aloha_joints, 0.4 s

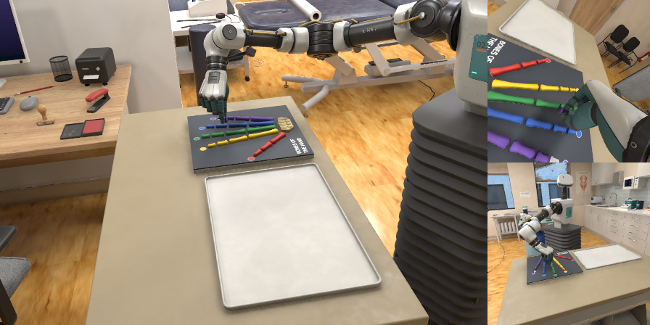R joints 27 70 72 95 -84 -53, 441 -583 866, -4 3 -100, 78 62 -1, 0, tips 15 36 124, 16 55 126, 7 45 63, -10 43 56, -22 42 51. Torso joints 251. Base. Camera 1148 429 1458, -52 -68 -52, -77 63 -6
[0.473, 1.216, 1.249, 1.666, -1.464, -0.933, 0.00, 0.015, 0.036, 0.124, 0.016, 0.055, 0.126, 0.007, 0.045, 0.063, -0.010, 0.043, 0.056, -0.022, 0.042, 0.051, 0.251, 0.000, 0.000, 0.000]

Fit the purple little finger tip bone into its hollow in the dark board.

[0.467, 1.273, 1.000, 1.721, -1.449, -1.174, 0.00, 0.016, 0.047, 0.121, 0.018, 0.044, 0.122, 0.007, 0.045, 0.062, -0.010, 0.043, 0.056, -0.022, 0.042, 0.051, 0.251, 0.000, 0.000, 0.000]
